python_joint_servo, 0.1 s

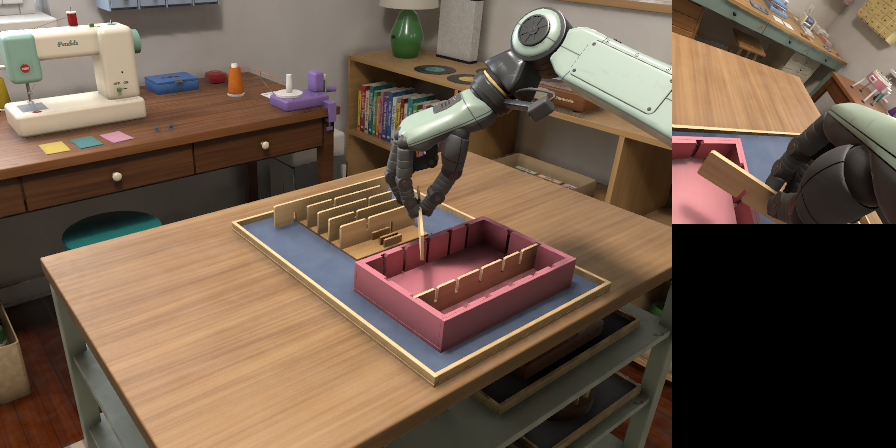R joints 13 10 92 32 -76 -52, 617 -4 976, 6 4 -100, 78 62 7, 0, tips 20 48 148, 31 65 150, 8 66 149, -14 51 68. Torso joints 836. Base. Camera 162 652 1330, 61 -65 -44, -72 -69 2
arm.servo_j([0.232, 0.176, 1.609, 0.554, -1.321, -0.913])
arm.gripper.move(0.000)
arm.move_thumb(0.020, 0.048, 0.148)
arm.move_index(0.031, 0.065, 0.150)
arm.move_middle(0.008, 0.066, 0.149)
arm.move_ring(-0.014, 0.051, 0.068)
torso.move(0.836)
base.move(0.000, 0.000, 0.000)

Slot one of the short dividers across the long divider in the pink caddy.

arm.servo_j([0.252, 0.200, 1.577, 0.655, -1.472, -1.136])
arm.move_thumb(0.023, 0.078, 0.135)
arm.move_index(0.027, 0.051, 0.144)
arm.move_middle(0.007, 0.053, 0.142)
